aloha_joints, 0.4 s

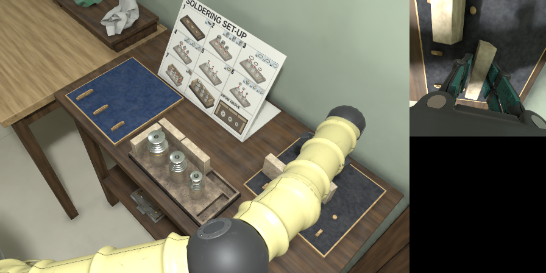R joints 129 48 25 72 -53 -70 -70, 826 -614 77, 0 0 -100, 95 -31 0, 31. Torso joints 504. Camera 199 -687 977, 49 36 -79, 60 -80 0
[2.259, 0.844, 0.435, 1.252, -0.933, -1.222, -1.225, 0.27, 0.504]

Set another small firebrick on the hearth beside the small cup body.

[2.259, 0.845, 0.436, 1.250, -0.931, -1.224, -1.227, 0.11, 0.504]
